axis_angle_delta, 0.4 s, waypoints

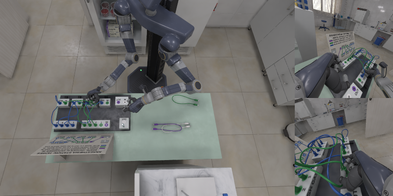R 650 -12 822, 65 34 -68, 41 -91 -6, 2, tips 18 34 106, 18 57 109, 7 45 63, -10 43 56, -22 42 51. L 506 232 999, 20 -74 -64, -97 -26 0, 13, tips 17 -27 106, 17 -67 108, 7 -43 74, -10 -41 66, -22 -39 59. Base. Camera 676 531 1963, -29 -21 -93, -68 73 4

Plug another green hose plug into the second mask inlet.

right position: -0.3 0.1 -0.7; rotation: -0.41 0.91 0.04 4.4; gripper: 0.0; thumb: 0.1 0.9 -0.4; index: 0.2 -1.0 -0.6; middle: 0.0 0.0 0.0; ring: 0.0 0.0 0.0; little: 0.0 0.0 0.0
left rotation: -0.66 -0.74 0.10 0.1; index: 0.0 0.0 0.0; middle: 0.0 0.0 0.0; little: 0.1 0.0 0.0
base: 0.0 0.0 0.0
